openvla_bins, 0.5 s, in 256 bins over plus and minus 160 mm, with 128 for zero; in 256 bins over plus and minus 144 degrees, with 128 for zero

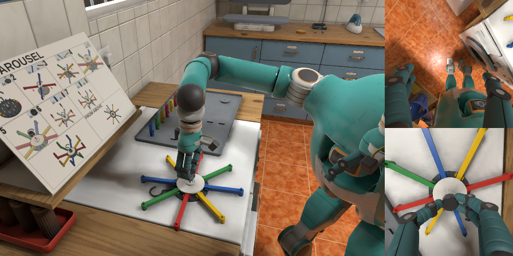R -5 126 781, 0 86 52, -46 46 -76, 22, tips 0 -19 145, 12 19 146, -12 20 146. L 328 132 503, 1 84 54, -51 -46 72, 126, tips 0 75 145, 12 -74 147, -12 -74 147. Base. Camera 589, -1 -84 -54

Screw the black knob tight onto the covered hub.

130 136 131 128 125 127 14 128 128 128 128 128 128 128 128 128 128 128 128 128 128 128 255 128 128 128 128 128 128 128 128 128 128 128 128
